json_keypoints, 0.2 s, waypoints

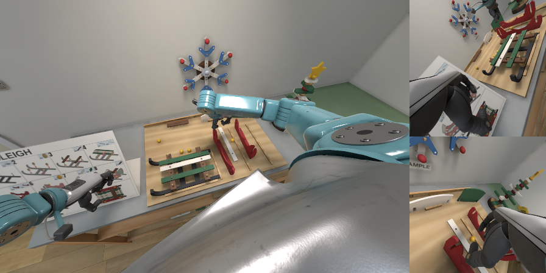R 430 -373 142, 1 4 -100, -4 -100 -4, 18, tips 17 24 107, 17 70 108, 6 43 74. L 399 157 166, 0 -1 -100, -70 71 0, 27, tips 16 -18 107, 16 -76 108, 6 -43 74. Base. Head -35 52. Camera 96 -43 652, 51 -35 -79, -57 -82 0
{"right": {"points": [429.3, -378.1, 262.0, 430.9, -354.4, 142.9, 429.5, -391.8, 141.4], "thumb": [17.2, 24.0, 106.6], "index": [17.0, 69.8, 108.1], "middle": [6.4, 43.3, 73.8]}, "left": {"points": [399.0, 158.4, 286.3, 382.0, 174.1, 166.2, 415.1, 140.8, 166.3], "thumb": [16.5, -18.0, 106.5], "index": [16.5, -76.4, 107.9], "middle": [6.1, -43.4, 74.0]}, "base": [0.0, 0.0, 0.000], "head": [-0.608, 0.907]}

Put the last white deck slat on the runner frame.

{"right": {"points": [430.2, -403.6, 260.3, 436.0, -379.9, 141.3, 428.6, -416.9, 139.6], "thumb": [17.1, 24.1, 106.6], "index": [17.0, 69.9, 108.0], "middle": [6.4, 43.8, 73.1]}, "left": {"points": [399.0, 158.2, 286.4, 382.0, 173.9, 166.3, 415.0, 140.6, 166.4], "thumb": [16.2, -17.6, 107.2], "index": [15.7, -76.8, 107.9], "middle": [6.1, -43.5, 74.1]}, "base": [0.0, 0.1, 0.000]}
